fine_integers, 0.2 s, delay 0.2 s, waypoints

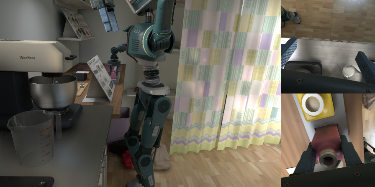R 122 -529 937, 1 0 -100, -96 30 -1, 43. L 363 484 1326, -29 13 -95, 42 91 0, 110. Base. Camera 531 1241 1321, -34 -89 -30, -94 34 5
12248,-52900,93653,-18580,25194,-38,4311,36343,48363,132575,-6065,-27595,-979,11000,0,0,0

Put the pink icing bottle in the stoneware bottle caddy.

12248,-52900,92594,-18583,25200,-42,3329,36357,48408,132550,-6065,-27720,-977,11000,-52,41,1
